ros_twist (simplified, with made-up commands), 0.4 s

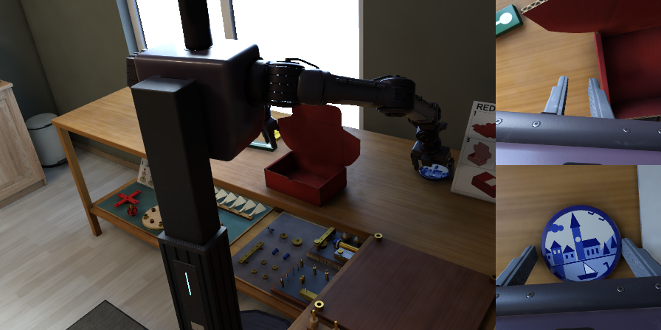R 632 -499 798, 38 -6 -92, -17 -98 0, 110. L 459 38 918, 29 -2 -96, -47 -87 -13, 26. Base. Camera -894 -740 1723, 73 48 -49, 49 -86 -12

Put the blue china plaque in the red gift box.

right_twist: {linear: {x: 0.006, y: -0.009, z: 0.002}, angular: {x: -0.01, y: 0.03, z: -0.02}}
right_gripper: {position: 0.110}
left_twist: {linear: {x: 0.000, y: 0.000, z: 0.000}, angular: {x: 0.00, y: 0.00, z: 0.00}}
left_gripper: {position: 0.026}
cmd_vel: {linear: {x: 0.000, y: 0.000}, angular: {z: 0.000}}
